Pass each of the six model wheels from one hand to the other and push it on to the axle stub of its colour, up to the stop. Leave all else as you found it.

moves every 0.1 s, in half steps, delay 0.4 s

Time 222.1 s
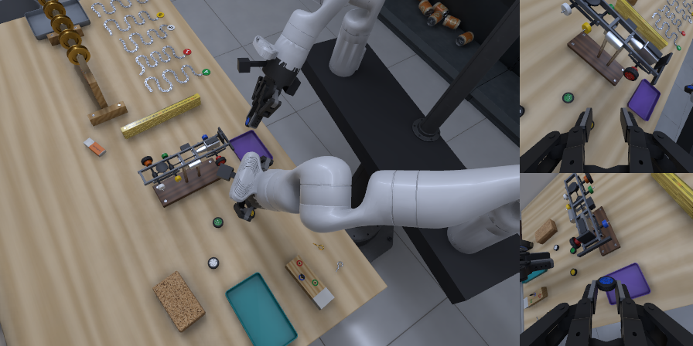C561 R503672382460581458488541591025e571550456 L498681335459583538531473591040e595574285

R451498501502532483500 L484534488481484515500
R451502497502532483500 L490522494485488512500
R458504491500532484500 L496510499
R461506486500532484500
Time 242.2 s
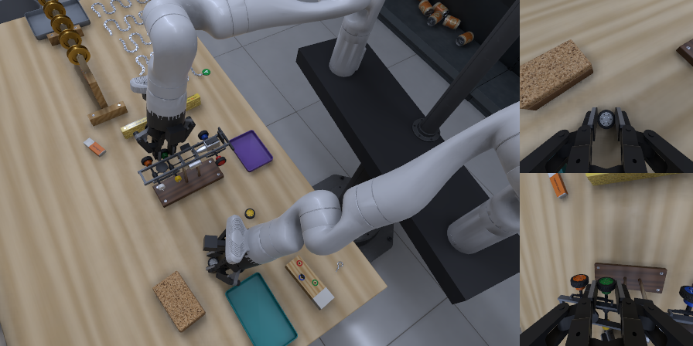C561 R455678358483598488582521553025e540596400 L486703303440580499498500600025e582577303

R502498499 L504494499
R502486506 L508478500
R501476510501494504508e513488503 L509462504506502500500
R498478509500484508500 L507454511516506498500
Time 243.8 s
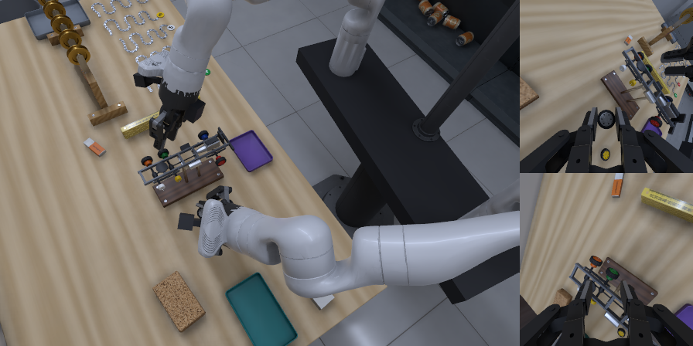C561 R458667360468591472536539585040e555579409 L479671321449571549512450586025e593582275

R517490487498468517500
R519490487498468517500e503478528 L501502502502500499500
R520490482498466515500
R520492482498466515500
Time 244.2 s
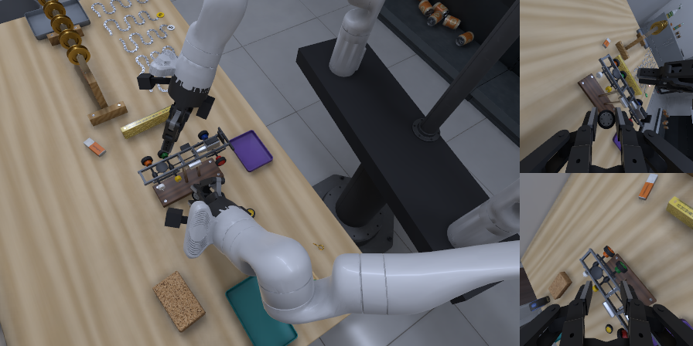C561 R462664356465585462505543590040e558570417 L477666326454561565516434573025e588593267

R519492485498468517500
R518494483498468517500e477482544
R518494483498468515500e465482553
R517494485498468515500e457486557
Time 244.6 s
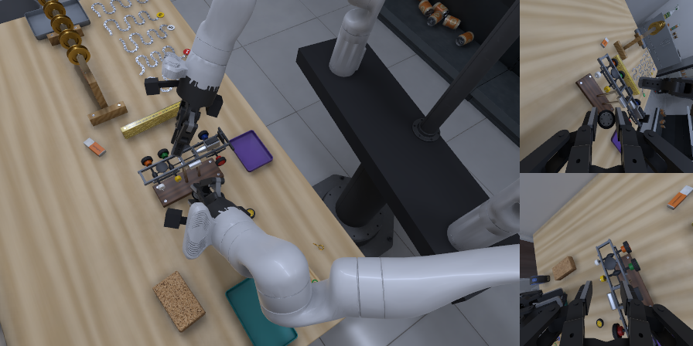C561 R466663353465581453480543588040e558567422 L477666326454560565516433573025e588593267

R520494482498466515500e455490556
R518496483498466515500e452496552
R516496483496466516500e454500545
R514494484496466516500e458504538
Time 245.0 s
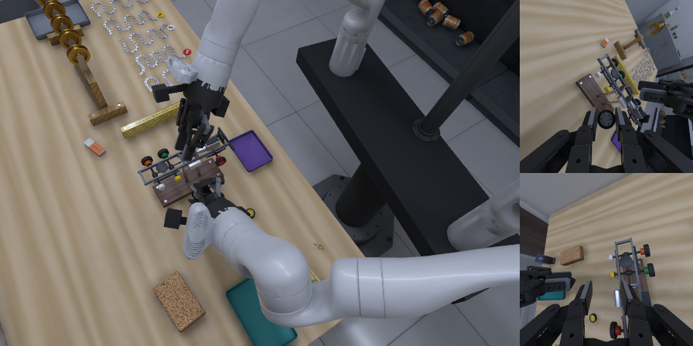C561 R470661349469576443450538578040e551562435 L477666326454560565516433573025e588593267

R514500484498466515500e460508529
R512502484498468515500e461510525
R512502484498468515500
R511502487498466515500
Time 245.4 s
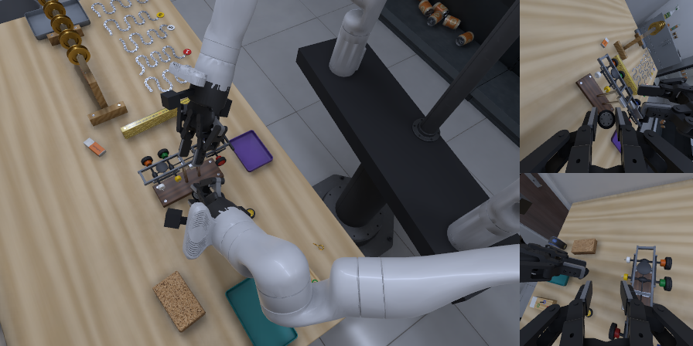C561 R474660345475572435430532563040e544561442 L477666326454560565516433573025e588593267

R509502487498466515500
R507504488498466515500
R507504488498468515500
R502504493499474511500
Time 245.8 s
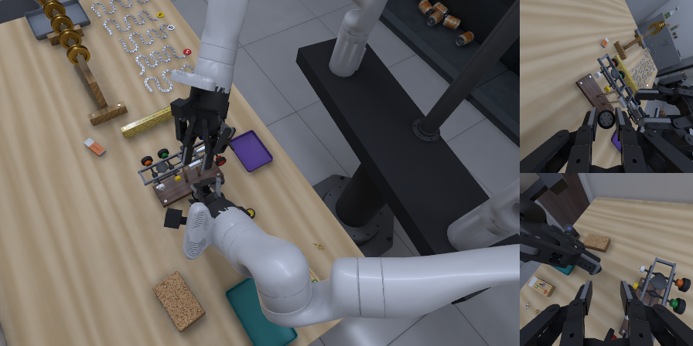C561 R477660341485568428411521540040e534564449 L477666326454560565516433573025e588593267

R501504496498482507500
R499502498499490504500
hold
hold
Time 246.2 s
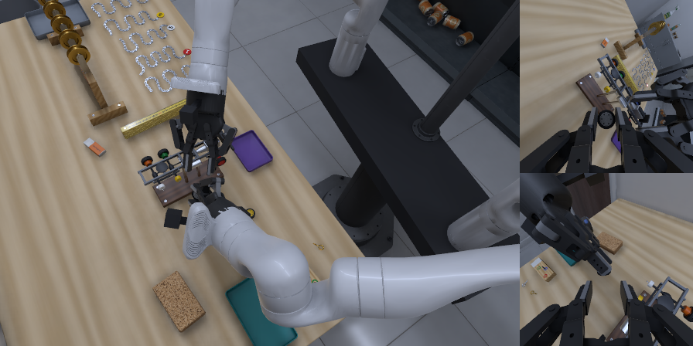C561 R478661339493566426403512519040e528567451 L477666326454560565516433573025e588593267

hold
hold
hold
R499502498
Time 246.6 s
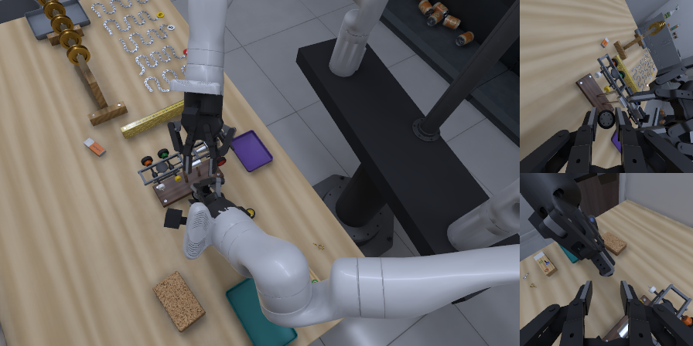C561 R479661339496566425401509513040e525569451 L477666326454560565516433573025e588593267

R501502498
R501502498
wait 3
R499518482
R500534463
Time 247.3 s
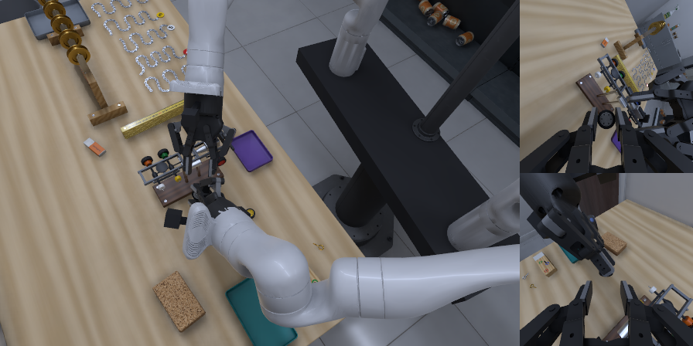C561 R479662339496566425401509513040e525569451 L477666326454560565516433573025e588593267

R502536462
R498518476
R497508488
R503506495
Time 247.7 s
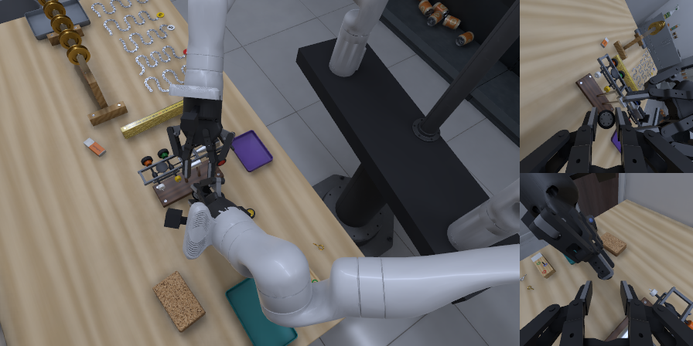C561 R479666334497566425401510513040e523572448 L477666326454560565516433573025e588593267

hold
R499498502500500500460
hold
hold
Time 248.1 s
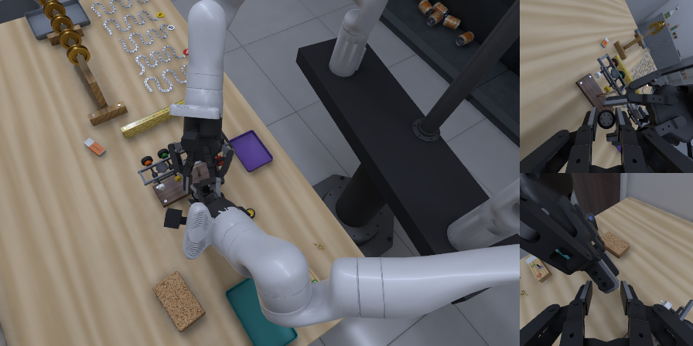C561 R479669331497566425401510513040e521574445 L477666326454560565516433573025e588593267

R500500500
hold
hold
hold
hold
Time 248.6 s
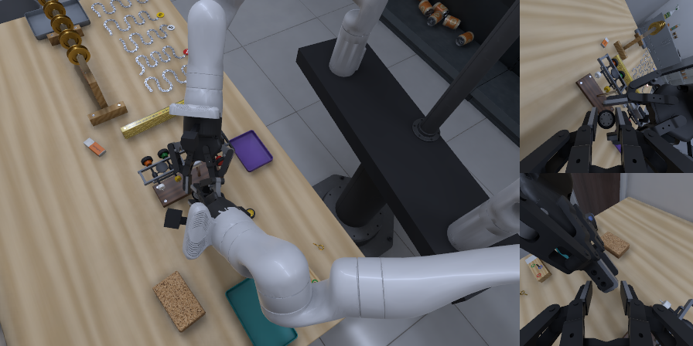C561 R478668331497566425401509513033e521574445 L477666326454560565516433573025e588593267

L500500500500500500510
hold
hold
hold
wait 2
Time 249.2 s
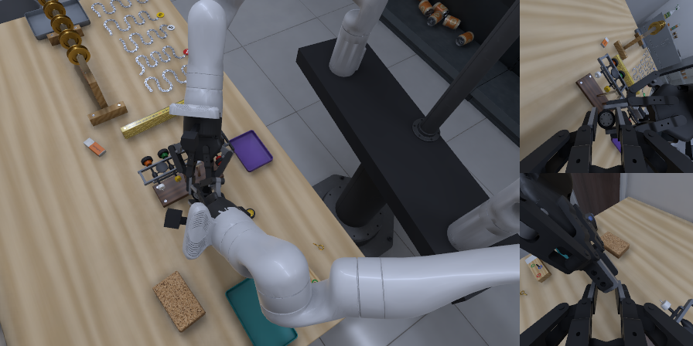C561 R478668331497566425401509513025e521574445 L477666326454560565516433573025e588593267

L500494494
L504482482
R499502502502498501500 L511476472492498502505
R496504509510492508500 L519480472478496504500
R495504512516488512500 L531496485468494503500
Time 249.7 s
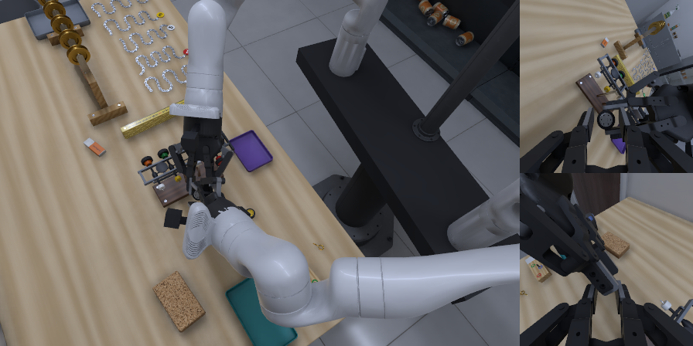C561 R479668331497566425401510513025e521574445 L477666326454560565516433573035e588593267

R490504509521486515500 L544518501466492503500
R486508508524482518500 L554540515466492503500
R483506505526482518500 L560556521466492503500e529424592
R480506501526484518500 L560562531466492503500e519428615
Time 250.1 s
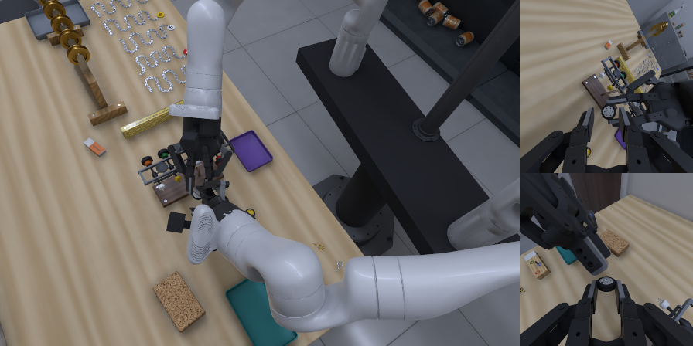C561 R478669332497569427401507510025e522574444 L480662321452564560516439578035e593587269

R476504496524484518500 L560562529464492504500e511442617
R476504494523484517500 L552554523466492503500e505456612
R478506496521486515500 L539542521470492504500
R480506495519488516500 L529532517472494503500
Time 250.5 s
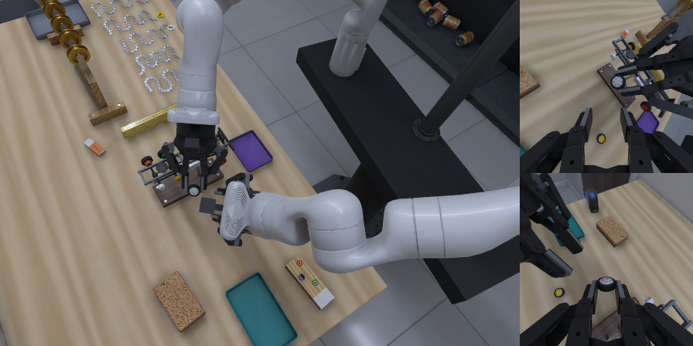C561 R475670334496579439400493497025e526575436 L491670324448576539512461591040e600571284

R478506496521486515500 L522524513475496500500
R476508494523484517500 L512512507480494501500
R474512497524484518500 L503504503486496502500
R475516499524482518500
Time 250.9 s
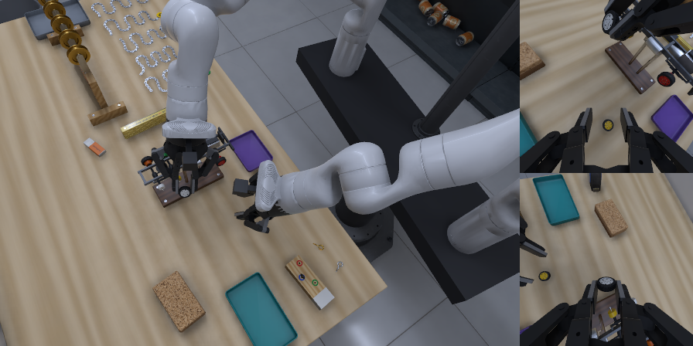C561 R470671333492588453403482483025e528579426 L501682329444581517508485598040e601562306

R477518500524482518500 L499500498
R479520506524484518500
R485520506519486516500
R489518507516488512500
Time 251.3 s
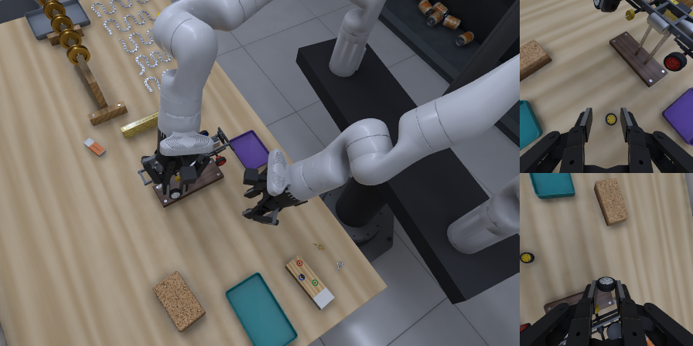C561 R464673332484594468410473466025e529589415 L504685331442582504505499600040e601559325

R493512506
R499504502
R500498500500500500500
R502498499
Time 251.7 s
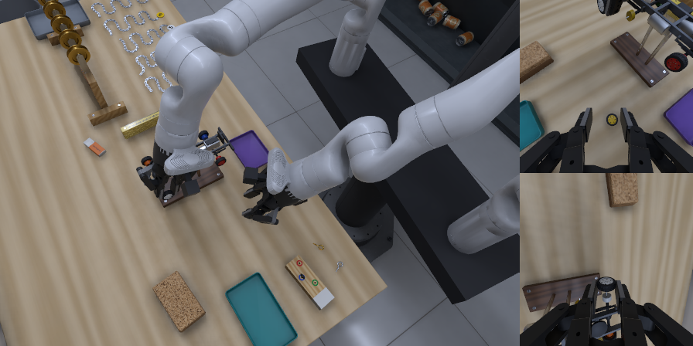C561 R460677333476595480418470452025e530594409 L504685331443582503505500600040e601559325

hold
hold
R499500502
R496500507
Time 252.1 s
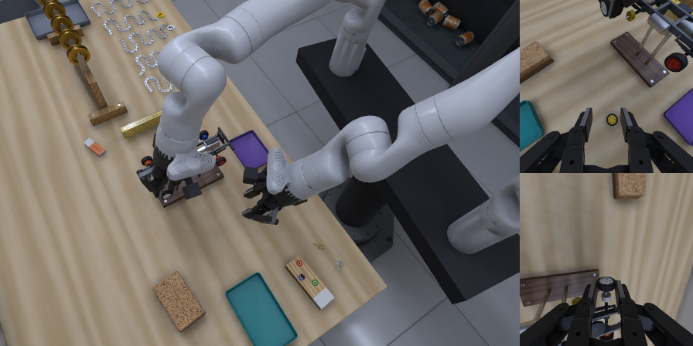C561 R459678334474595483420469449025e530596408 L504685331443582503505500600040e601559325

R494500510
R496500507
R496500507
R494500508
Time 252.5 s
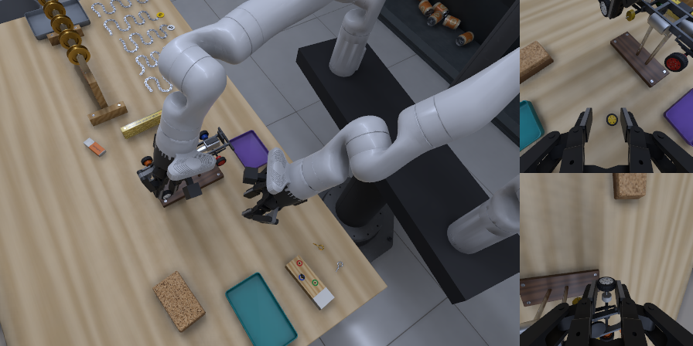C561 R459678334474595483420469449025e530595408 L504685331443582503505500600040e601559325

R494500510
hold
hold
R493500514
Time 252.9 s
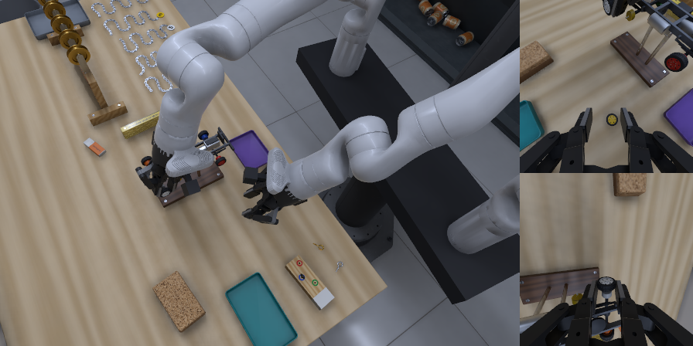C561 R458678336474595483420469448025e530594409 L504685331443582503505500600040e601559325

R488500518
R485500523
R484500525502502501500
hold
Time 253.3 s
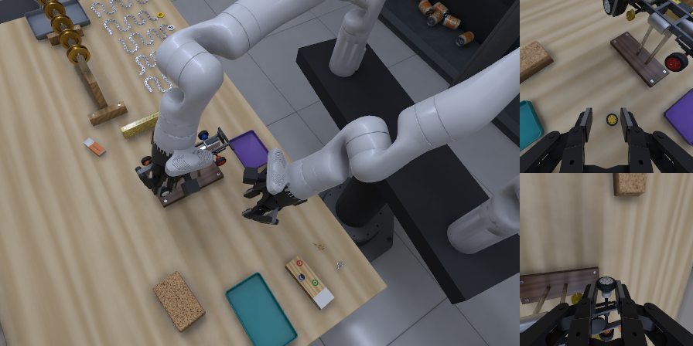C561 R458678336474595482420469448025e530594409 L505685331443582503505500600040e601559325

R489500520
R494500510
R502498499
R503500497
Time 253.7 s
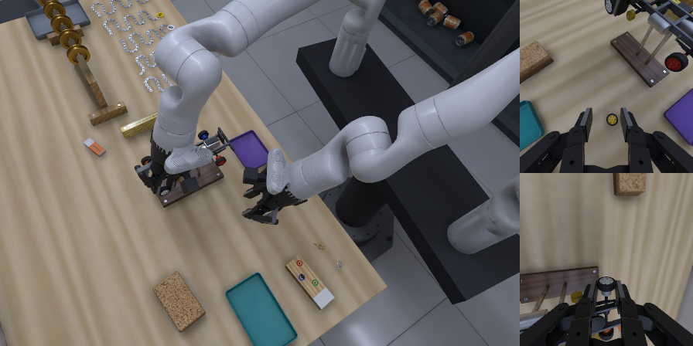C561 R458678337475595481421468448025e529593410 L505685331443582503505500600040e601559325

hold
hold
R501500498500500500510
R503500497500500500507
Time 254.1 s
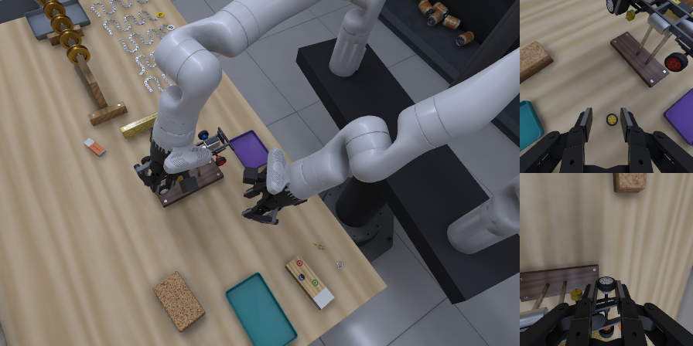C561 R457678337474595483420469449025e530594410 L504685331443582503505500600040e601559325

hold
hold
hold
hold
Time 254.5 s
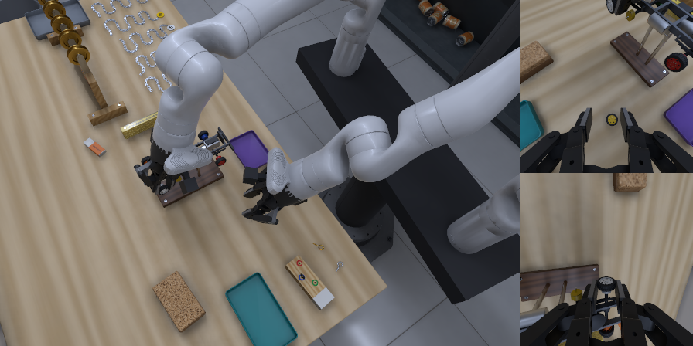C561 R457678337474595483420469449025e530594409 L505685331443582503505500600040e601559325

R499494502
R504484501
R514468498494502493508 L507508504
R520454497483506484500 L520524511
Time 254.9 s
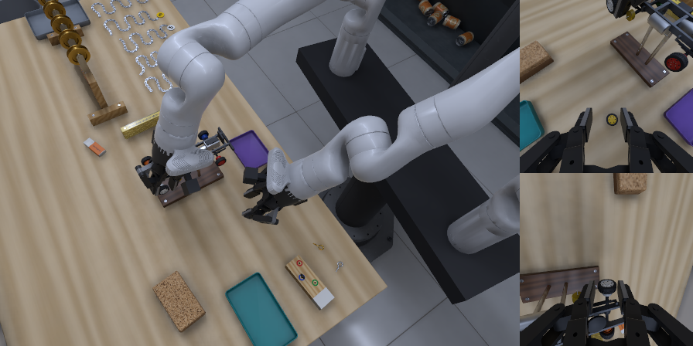C561 R458678336474595483420469449032e530594409 L505685331443582503505500600040e601559325

R518446505475510478500 L525536516
R519446516472510474500 L518538514
R516460514480508479500 L508526506
R506480509491504490500 L504514501
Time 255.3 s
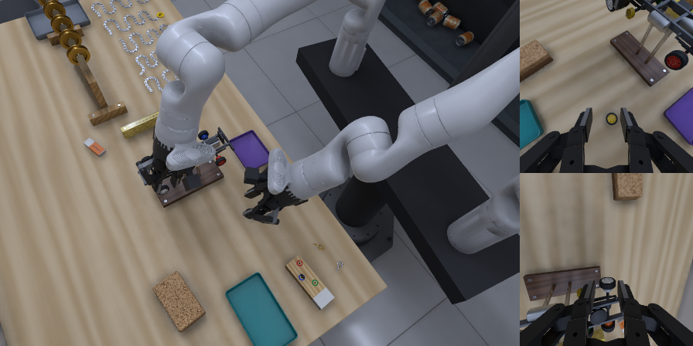C561 R461672336479595478417470452032e529590413 L507688332443582503505500600040e600560326

hold
hold
hold
hold
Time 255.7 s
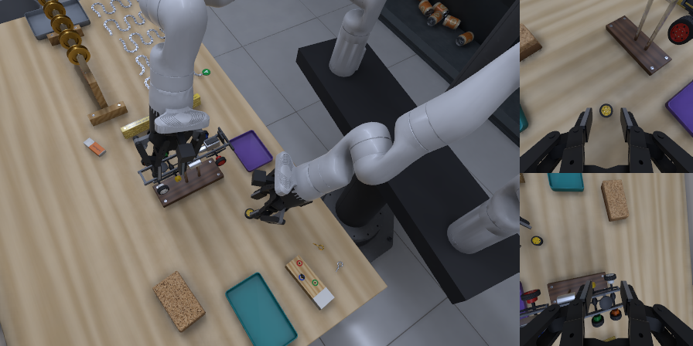C561 R464663339490593466411476461040e527584422 L509693334443582503505500600040e597561326

hold
hold
L490526503
L484550502
L488554501
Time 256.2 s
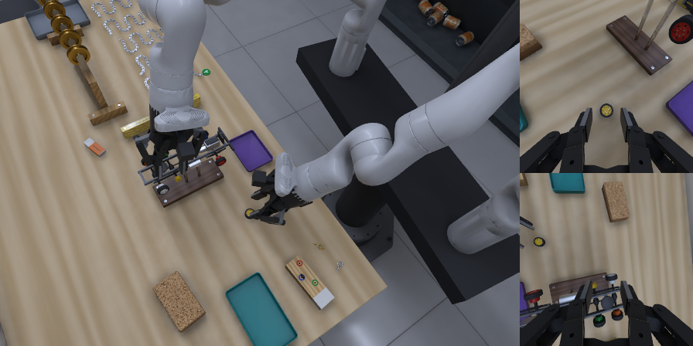C561 R464663339490593466411476461040e526584423 L509693334443582503505500600040e597561326

L490532501
L494518502498500501500
hold
hold
